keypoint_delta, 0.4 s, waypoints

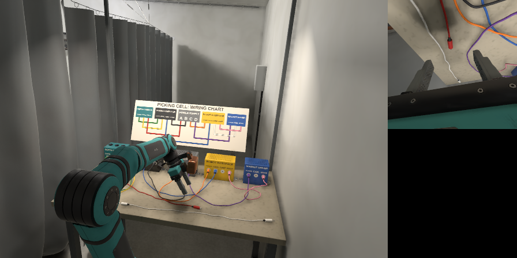R -13 616 1019, 45 89 -9, 19 0 98, 74. Base. Camera 721, 1 31 95, 100 -3 0

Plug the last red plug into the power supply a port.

R525506499496494489514495485
